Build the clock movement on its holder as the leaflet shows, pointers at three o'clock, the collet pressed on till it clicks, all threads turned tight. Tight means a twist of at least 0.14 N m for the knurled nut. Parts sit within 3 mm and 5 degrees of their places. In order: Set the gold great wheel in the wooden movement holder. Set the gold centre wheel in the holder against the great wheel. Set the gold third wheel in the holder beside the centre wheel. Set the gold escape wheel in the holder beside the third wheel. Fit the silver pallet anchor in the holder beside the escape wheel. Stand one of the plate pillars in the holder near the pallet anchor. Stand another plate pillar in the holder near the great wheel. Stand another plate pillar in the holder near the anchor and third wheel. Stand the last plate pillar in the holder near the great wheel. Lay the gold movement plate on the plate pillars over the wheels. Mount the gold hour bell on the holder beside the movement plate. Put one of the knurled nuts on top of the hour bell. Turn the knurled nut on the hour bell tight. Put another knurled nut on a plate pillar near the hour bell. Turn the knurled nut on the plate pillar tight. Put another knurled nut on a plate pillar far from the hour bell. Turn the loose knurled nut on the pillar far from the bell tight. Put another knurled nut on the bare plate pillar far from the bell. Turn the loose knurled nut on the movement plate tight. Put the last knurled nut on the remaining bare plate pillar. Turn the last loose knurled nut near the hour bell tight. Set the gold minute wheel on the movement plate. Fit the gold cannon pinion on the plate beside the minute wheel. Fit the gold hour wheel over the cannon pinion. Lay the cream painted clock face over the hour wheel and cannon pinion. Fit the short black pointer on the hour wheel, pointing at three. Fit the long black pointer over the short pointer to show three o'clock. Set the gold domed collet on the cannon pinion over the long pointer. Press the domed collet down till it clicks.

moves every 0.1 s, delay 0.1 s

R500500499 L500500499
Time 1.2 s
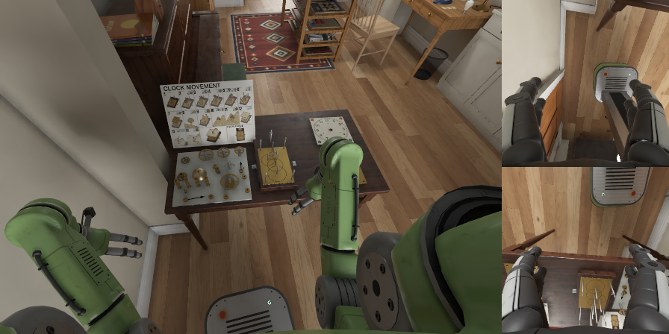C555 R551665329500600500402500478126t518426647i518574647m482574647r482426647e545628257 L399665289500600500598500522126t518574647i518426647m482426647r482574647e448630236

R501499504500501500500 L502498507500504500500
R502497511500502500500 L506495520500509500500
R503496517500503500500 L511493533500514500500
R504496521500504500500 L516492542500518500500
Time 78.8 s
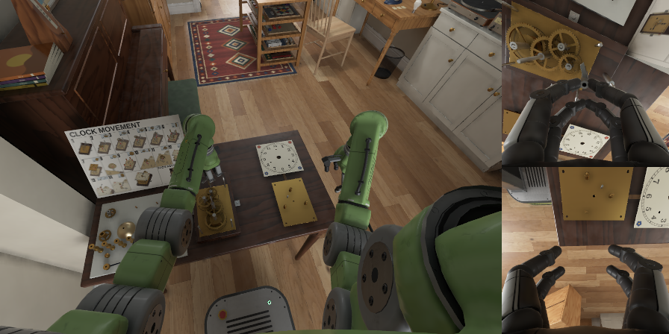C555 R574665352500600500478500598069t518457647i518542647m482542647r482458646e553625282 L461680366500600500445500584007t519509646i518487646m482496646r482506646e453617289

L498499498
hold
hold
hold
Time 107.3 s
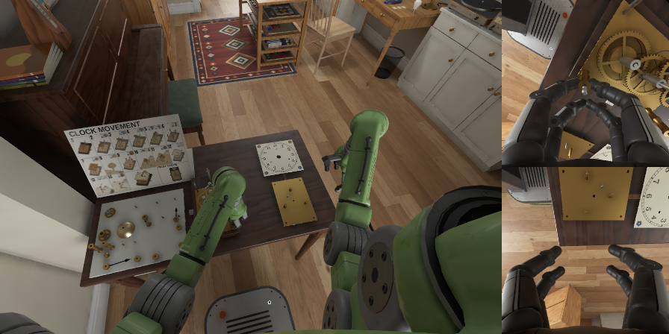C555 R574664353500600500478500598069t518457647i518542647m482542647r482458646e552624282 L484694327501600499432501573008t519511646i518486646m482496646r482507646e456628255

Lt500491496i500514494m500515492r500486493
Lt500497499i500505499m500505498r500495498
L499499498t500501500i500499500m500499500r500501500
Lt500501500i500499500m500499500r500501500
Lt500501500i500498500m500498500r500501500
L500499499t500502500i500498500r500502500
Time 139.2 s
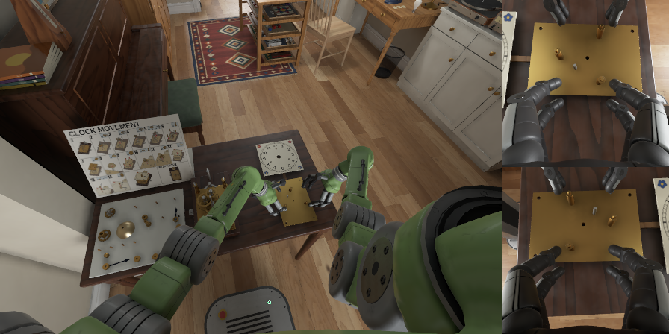C555 R561707357449586490481500598069t518457647i518542647m482542647r482458646e562629296 L526707350550586510519500402070t518543646i518457646m482457647r482543647e467622278

R498505498 L501505499
L500502498
hold
hold
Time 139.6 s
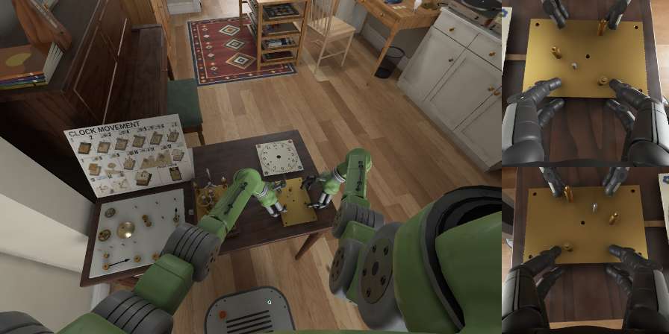C555 R561709357449586490481500598069t518457647i518542647m482542647r482458646e563630297 L527710351550586510519500402070t518543646i518457646m482457647r482543647e467623280

R499499499
R498499498 L500500499
R495500498 L503499500
R492500497 L507498500
R491500497500499501500 L509496501501500499500
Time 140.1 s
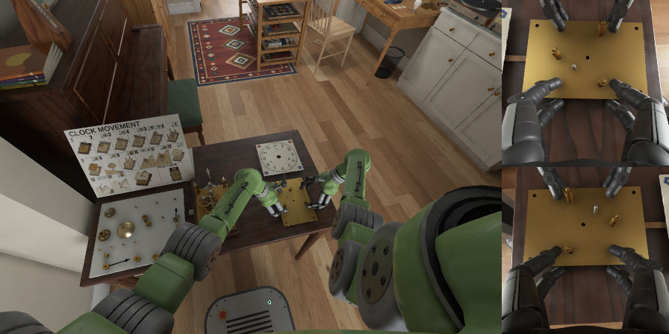C555 R560709357450586490481500598069t518457647i518542647m482542647r482458646e562630296 L528710351550586510519500402070t518543646i518457646m482457647r482543647e468623280

R490501496500499502500 L511493501501501498500
R487502495499499503500m500501500 L514491502501501497500m500501500
R485502494 L516489503502500496500
R485502494 L515489503r500501500
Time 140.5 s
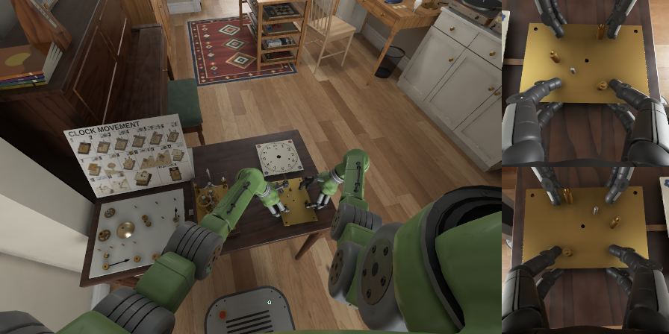C555 R559709356449585489480500598069t518457647i518542647m482542646r482457646e561630295 L529709350551586509519500402070t518543646i518457646m482456646r482542646e469622280

Rm500502501r500500501
R485501495 L514488505i500501501
R486499496i500501501 L515486505
R486496496500499502500 L515484505m500502501
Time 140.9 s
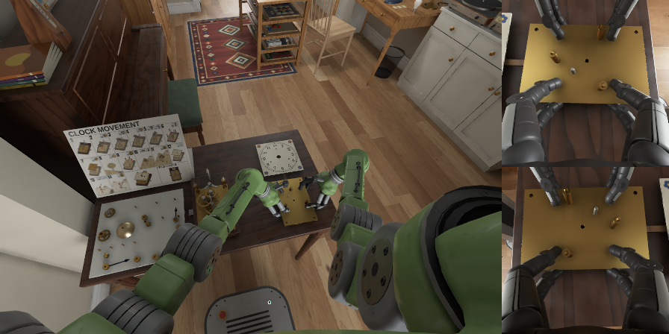C555 R558709356449585490480500598069t519457647i518542646m482542646r482457647e561630295 L529708350551585510520500402070t519543646i518457646m482457646r482543646e468622279

R486493496 L515482504r500501501
R487488496m500502501 L513478503i500501502
R489484496500499501500m500503501 L511477503
R489489496 L510482503
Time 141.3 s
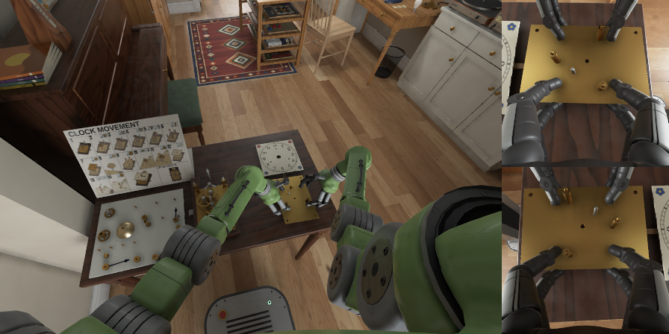C555 R558704356449585490481500598069t519457647i518542647m482542647r482457647e561629294 L529704350551585510520500402070t519543646i518457647m482457647r482543647e467622278

Ri500501500
Ri500501500 Lt499499501
hold
L511493502501501499500
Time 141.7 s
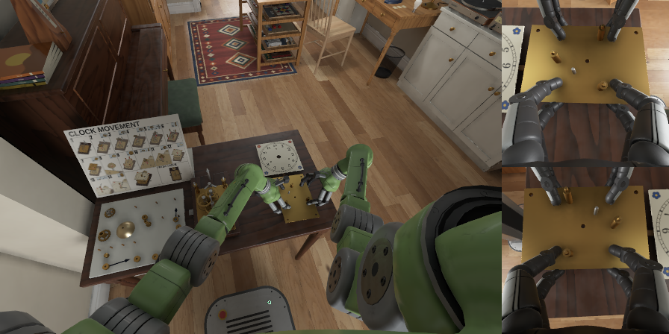C555 R559703357449586490481500598069t519458647i518543647m482543647r482458647e561629294 L529702351552585511520500402070t519543647i518458647m482457647r482543647e467621277

Rt499499500m500502500
R488497496r500499500 L510491501i500499500
R484487496 L507481501m500502500
R480475497 L502470501
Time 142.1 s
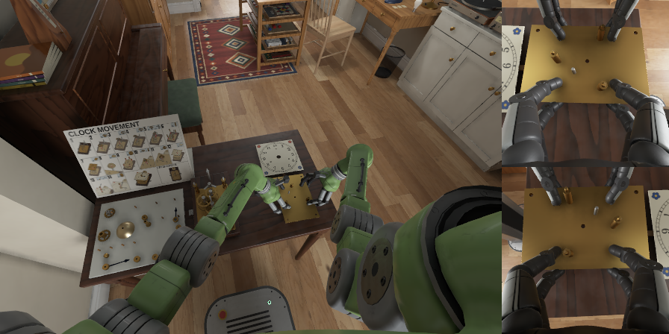C555 R558702356449585490481500598070t518457647i518543647m482543647r482458647e560629293 L529701350552585510520500402070t519543647i518457647m482457647r482543647e467621277

R478467497t500499500 L500462501t499499500
R477464496r500499500e491496494 L498459500501502499500t499499499r500500499
R477463497500499502500e494500498 L498458500e497492498
R476464498 L497459500m500502500
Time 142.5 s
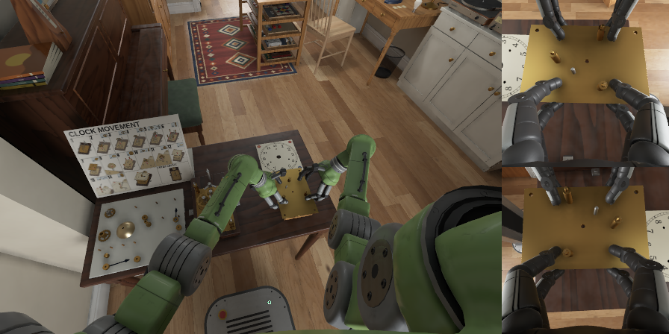C555 R554688356450586490481500598070t518457647i518543646m482543647r482457647e558627290 L524687350552585511519500402070t518543647i518457647m482457647r482543646e464619273

R472466497 L493462499
R465469497r500499500 L486466498t500499500
R456479495 L477477497500501499500
R448489495500498502500m500503500 L469487497t500499501m500503500r500501501
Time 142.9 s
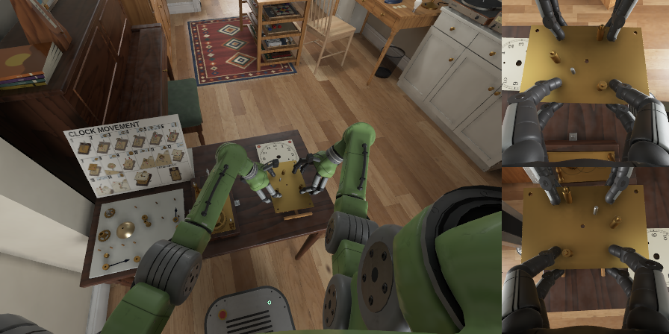C555 R545675356450586490481500598070t518456646i518543646m482542647r482457647e554624288 L515674349552585511520501402070t518543646i518457647m482456646r482542646e459617269

R445495495500497502500t501500500 L465493497500501499500
R444496495e485498494 L465496497e495500500
R444497494500498503500 L465497497501500499500
R446497494i500501501 L466497497
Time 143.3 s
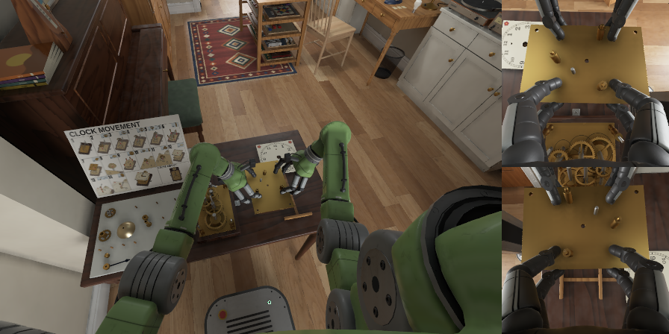C555 R526674354450586489479500598071t519457646i518543646m482543647r482457647e549624285 L497674348552585511521500402070t519543647i518457646m482457646r482543647e454618265

R451497494t499501500 L472498497
R459496495500498502500 L480497499501501500500
R472497496 L493497500
L504497501m500503501
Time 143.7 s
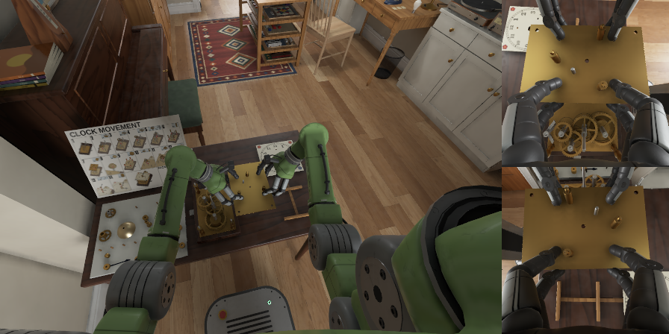C555 R512674353450586488478500597071t518457646i518544647m482544647r482458647e545625283 L483674347552585512522500402070t519543647i518457646m482457646r482543647e449618262

Rr500498500
hold
Rr500497500 Lt499499500
Rt501500500i500500501m500501500
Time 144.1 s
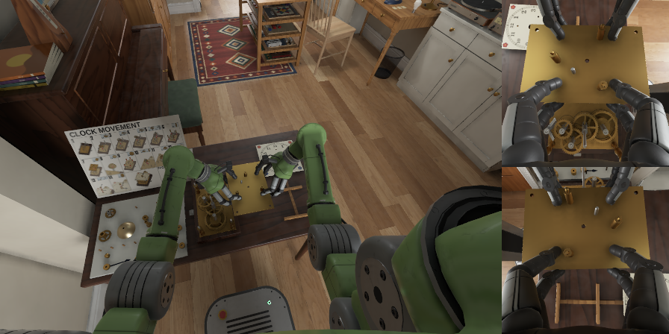C555 R511674353450586488478500598071t518457646i518544647m482544647r482458646e544625283 L482674346552585512522500402070t519543647i518457646m482457647r482543647e448618261

R487496497 L508497500r500499500
R477496495i500499500 L497498498
R465497492 L485498496
R457497490501498501500t499500500 L477499494501501498500
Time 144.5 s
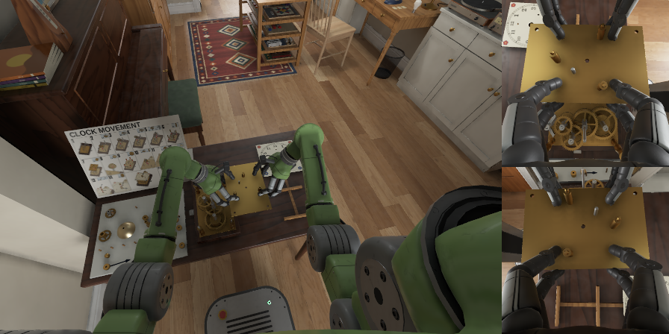C555 R507674352450586488478500598070t519457646i518543647m482543646r482457646e543625282 L478674346552585512522500402070t519543647i518457646m482457647r482543647e448618261

R454496488 L474500493m500502500r500499499
R453496488501499501500 L473500493502501499500
R453496488r500497501 L472500494t499498500
R453496488 L473501494501502499500
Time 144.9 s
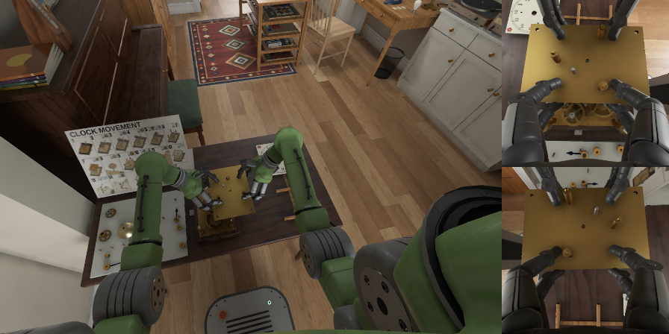C555 R493675349451587489478500598070t518457646i518543646m482543646r482457646e540626280 L464675342553584513522501403070t518543647i518457647m482457647r482543646e445618258

R454496489501498502500 L474501495m500502499r500499500
R459495490m500501501 L479501495501501499500
R465495492500498502500 L485500496
R476497494i500498501r500497500 L496502498t499497500i500498501m500501500
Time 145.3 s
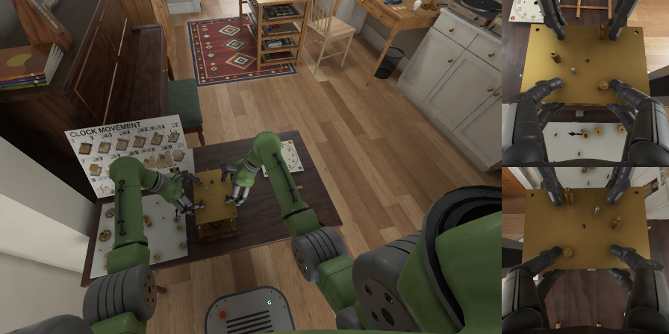C555 R479675346452587490478500598071t518457646i518544646m482544646r482457647e536626279 L450676339555583513522501402070t518544646i518458646m482458646r482544646e441618258

R485498496 L505503501
hold
Lm500501501r500498501
Ri500498500
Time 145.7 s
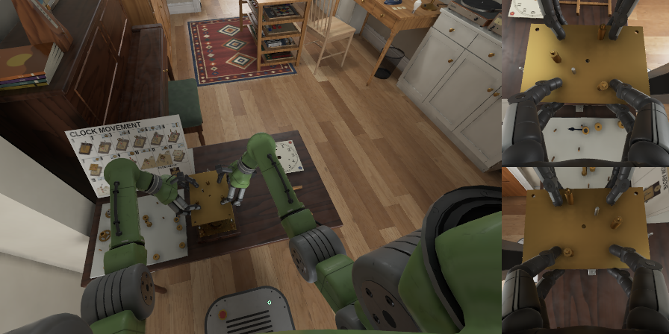C555 R477676345452587489478500598070t518457646i518544647m482544647r482458647e535626280 L447677339555583513522501402070t518544646i518458646m482458646r482543646e440618258

Li500498501
Rr500496499 Lm500501500
R491496497501498503500i500497500m500500501 L511498501501500501500t499497501r500498500
R492497498501497504500m500499500 L512498502501500502500t499496501
R492497498 L512499502
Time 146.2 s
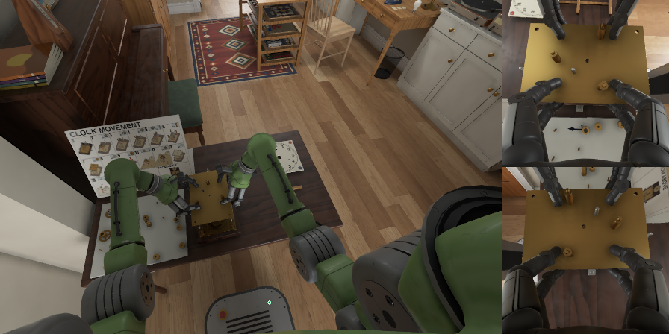C555 R477676345452587490478499598070t518457646i518543647m482544647r482457646e536626279 L448677339554583513522501403070t518543646i518457646m482457647r482543647e440618258

R491497498 L511500502i500497501
R490498497 L510501502
R490498497 L510502502
R490498497e497503504 L510502502m500501500r500498499
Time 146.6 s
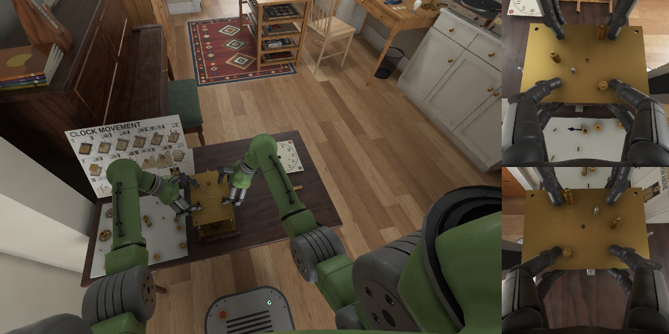C555 R477677346451586490477499597070t518457646i518543647m482543647r482457646e535627280 L448677339553584513523501403070t518543647i518457646m482457647r482543647e440619257

Rm500501500 L510501502
R490496496 L510500502
Rr500497500 Lt499496499
Ri500497500r500497501
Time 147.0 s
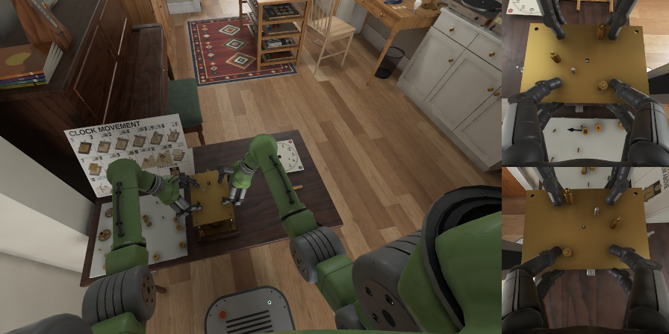C555 R477677345451587490477499597070t518457646i518543647m482543646r482457646e536627280 L448677339553584513522501403070t518543647i518457646m482457647r482543646e440619257

hold
R490496497m500500501 L510500502500500500500m500501500
R490502497 L510505502
R490508497 L510511502
R490510497 L510514502
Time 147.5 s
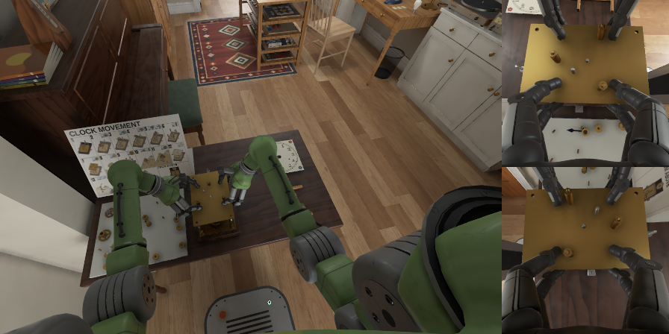C555 R477679346451587489477499597069t518457646i518543647m482544647r482457647e536627280 L448679339553583514523501403070t518543646i518457646m482457647r482542646e440619258

R490509497t501500500 L509513502t499497500
R490506497m500499500 L509510502t499497501r500499501
R490502497 L510506502
R490499497i500498500 L510503502
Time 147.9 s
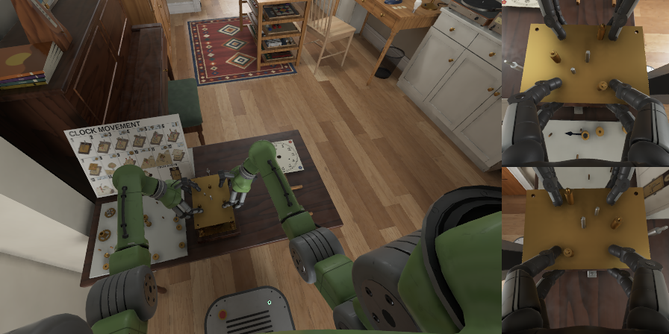C555 R477684345451586489477499597069t519457646i518542647m482544647r482457647e536629280 L448685339553583513523501403070t518543646i518457646m482457647r482543647e440621258

R490499497 L510502502r500499500
R490500497t499500500i500499500 L510504502
R490501497 L510506502
R490503497m500499501 L510507502m500502500
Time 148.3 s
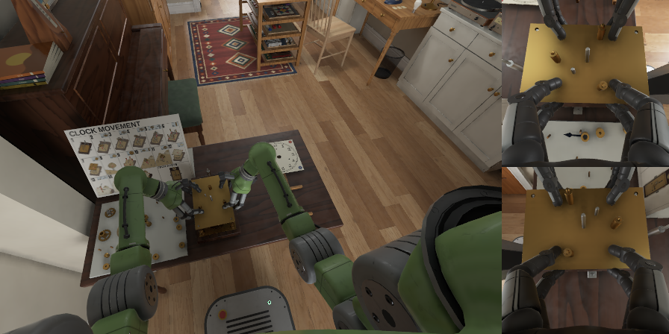C555 R477686346451587489477499597069t518457646i518542646m482543646r482457647e536629280 L448687339553583513523501403070t518543647i518457646m482457647r482543647e440622258

R490503497 L510507502
R490502498m500498500 L510506502
R490501498m500498500 L509505502
Rr500497499 L510503502
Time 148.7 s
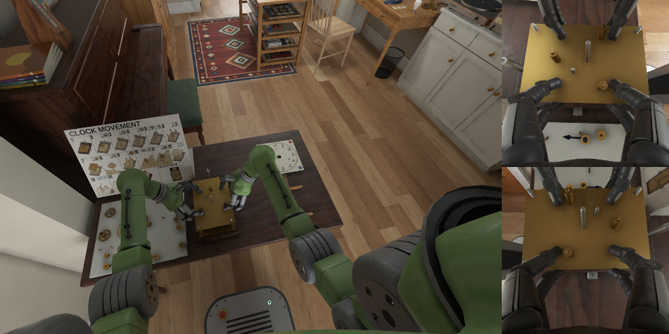C555 R477689345451586489477499597069t518457646i518542646m482543647r482457647e536630280 L448690339554583513523501403070t518543647i518457646m482457647r482543647e440623258

Ri500500501
Rt501500500
hold
L509500502r500499499
R494498498500499501500i500501500 L506502501500500502500
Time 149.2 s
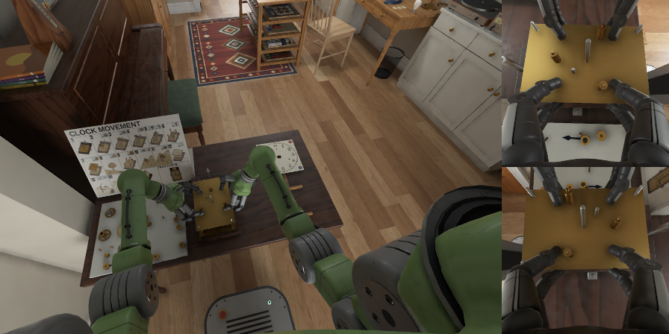C555 R477690346451586490477499597069t519457646i518542647m482543646r482457646e536630280 L448690339554583513523501403070t518543647i518457647m482457647r482543647e440623259

R499500499500499500500t499500500 L502503499
R504499500r500497501 L497502498500500502500i500497502
R508496502500499499500 L493499497t499497500
R508485502m500498500 L492488497i500499501
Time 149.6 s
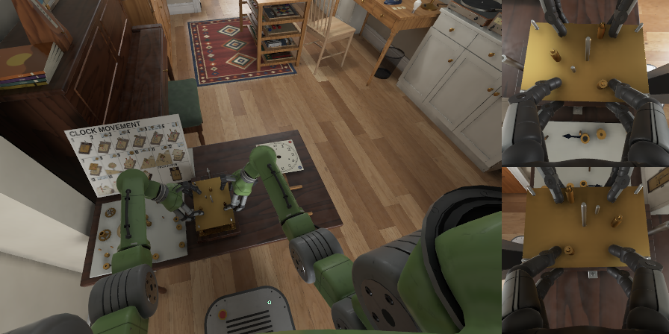C555 R478690346451586489477499597069t518457646i518543647m482543647r482455647e535630281 L447690339553584514523501403070t518541647i518456648m482458647r482542646e439623260

R506473501m500500499r500502500 L493475497t500500499m500499500r500501501
R507466500m500501500r500503500 L492466497500500501500t500502500i500502499
R509467500 L491467496t501503500
R506479500 L494479497
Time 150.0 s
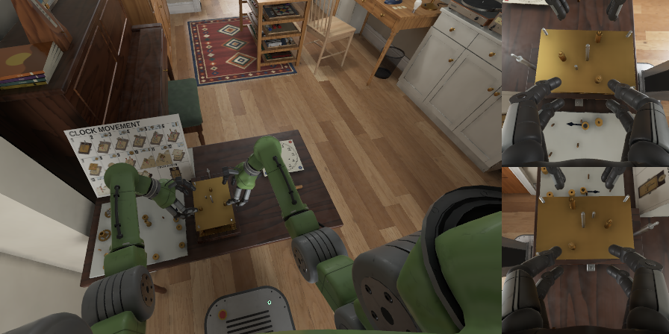C555 R481678347451587490477498597069t518457646i518543647m482542646r482456647e537627280 L443680338552585514523501403069t518541647i518456648m482458647r482543647e439620257

Li500501499
hold
hold
hold
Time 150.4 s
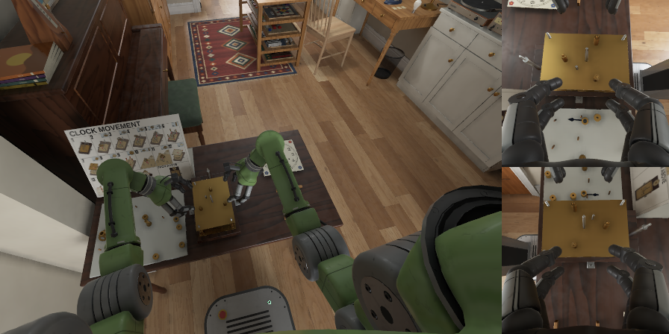C555 R482675347452587489477499597069t518457646i518543647m482543647r482457647e537626281 L442676338552585513523501403069t519543647i518458647m482457647r482543647e439618258

hold
R501498498 L501498498
L502498498
R501499499
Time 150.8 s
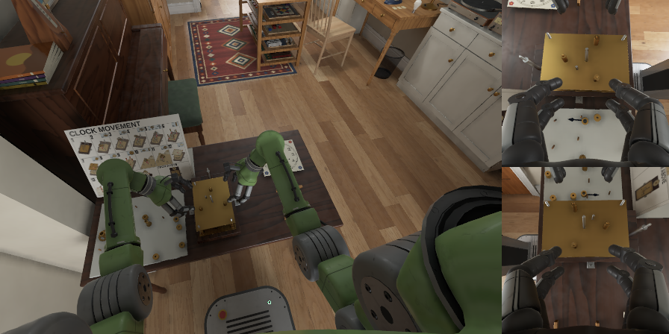C555 R482675347452587489477499597069t518457646i518543647m482543647r482457647e537626280 L442676337552585513523501403069t519543647i518458647m482457647r482543647e439617258

hold
hold
hold
R501487499 L500489499i500499500m500499500
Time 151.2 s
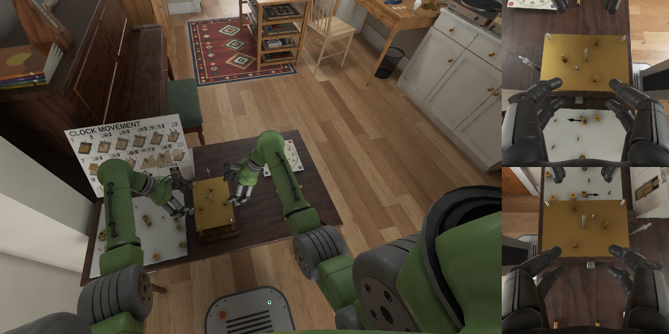C555 R482675347452587489477499597069t518457646i518543647m482543647r482457647e537626280 L442676337552585513523501403069t519543647i518458647m482457647r482543647e439617258

R503477499 L500479500500501501500
R516479503500500498500 L499478503502508504500
R531486508500500496500 L498484506503516508500
R543488512501500494500 L497486510504523511500
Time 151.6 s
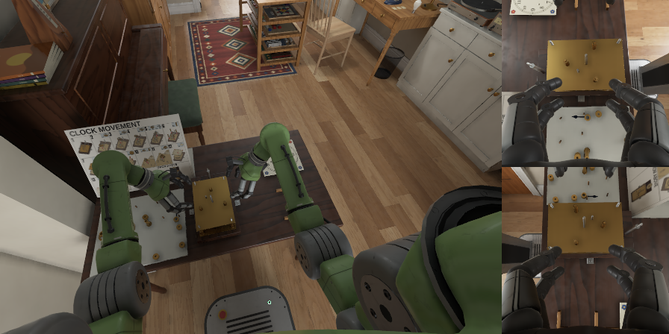C555 R487668349453588490477499597069t518457646i518543647m482543647r482457647e537623281 L442669339549586511515504401070t519543647i518457647m482457647r482543647e439615259

R549487514501500493500e508492508 L496486512504527513500
R551486514501500493500e509493510 L497484512504528514500
R551486514502500493500 L498483512505529514500
R551486513502500493500 L498483511506529515500
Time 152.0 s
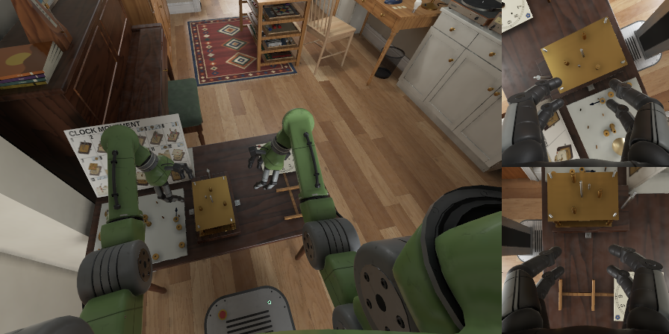C555 R508662354461592492477499597069t518457646i518543647m482543647r482457647e541619283 L440663343534594500474509404070t519543647i518457647m482457647r482543647e439611268

R551486513501500493500 L498484510506529515500
R551485514501500492500 L499484509505529515500
R551485514501500492500 L500485510505529514500
R550486514501500492500e512483515 L500485510504530511500
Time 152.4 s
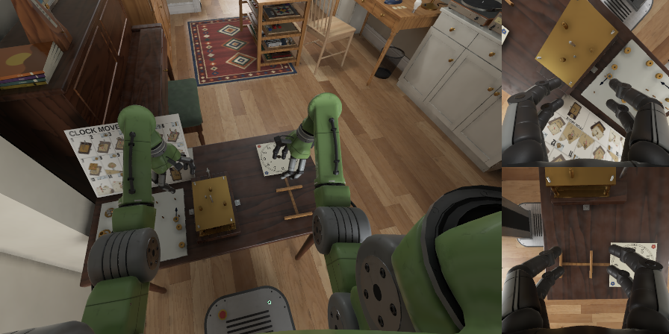C555 R530656361470595494477499597069t518457646i518543647m482543647r482457647e545614289 L438656348511599498434506425070t519543647i518457647m482457647r482543647e442609274

R550486514502501493500e512480514 L499485510504531509500e506504511
R550486514502501493500e513481515 L499485509503532505500
R550485513502500492500e514484517 L499486508501532502500
R550484513502500492500e514483517 L498485508500532500500
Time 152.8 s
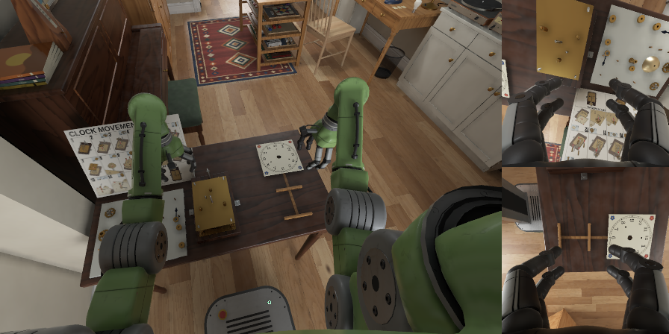C555 R552651367480598496478500598069t518457646i518543647m482543647r482457647e551606294 L437651353500600500407500464070t519543647i518457647m482457647r482543647e444610278

R550486513502500492500 L498487508500533500500
R550486513502500492500 L499486508500533500500
R550486513502500492500 L499486506500532500500
R549486514502501493500 L499486505500531500500
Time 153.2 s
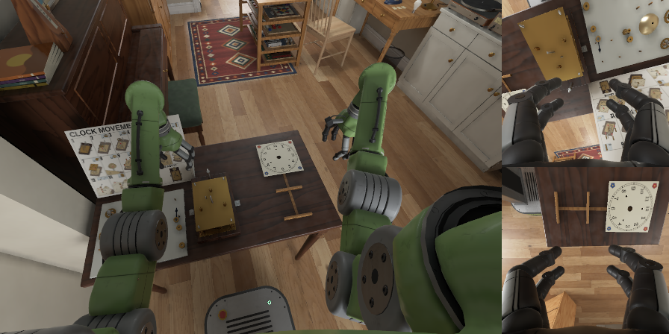C555 R574646373490599498478500597069t518457646i518543647m482543647r482457647e558601301 L437646357500600500401500513070t519543647i518457647m482457647r482543647e444608283

R547487513502501493500 L498488504501530500500
R537491510502500494500 L498492503501524500500
R525496506502500495500 L498498501500515500500
R512499502 L499500500500508500500
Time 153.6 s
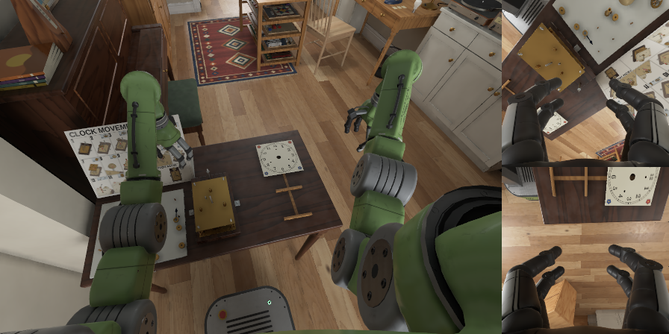C555 R592642379498600499478500598069t518457646i518543647m482543647r482457647e565597309 L436642359500600500414500550070t519543647i518457647m482457647r482543647e443606286

hold
L499499498
hold
R499499499
